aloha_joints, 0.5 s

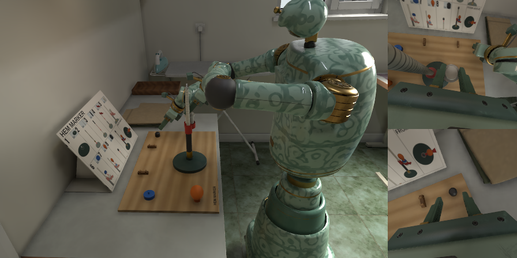R joints 72 36 -81 86 56 -77 -89, 643 -222 83, 61 -10 -79, -16 -99 0, 48. L joints 105 8 -97 106 88 -98 -58, 495 -52 242, 59 -11 -80, -18 -98 0, 30. Torso joints 328. Base. Camera 411 940 713, 6 -87 -49, -100 -5 -3
[1.826, 0.146, -1.690, 1.849, 1.535, -1.711, -1.018, 0.28, 1.256, 0.625, -1.414, 1.495, 0.983, -1.341, -1.562, 0.44, 0.328, 0.000, 0.000, 0.000]

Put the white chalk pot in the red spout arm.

[1.805, 0.144, -1.703, 1.847, 1.506, -1.702, -1.014, 0.00, 1.256, 0.625, -1.414, 1.495, 0.983, -1.341, -1.562, 0.44, 0.328, 0.000, 0.000, 0.000]
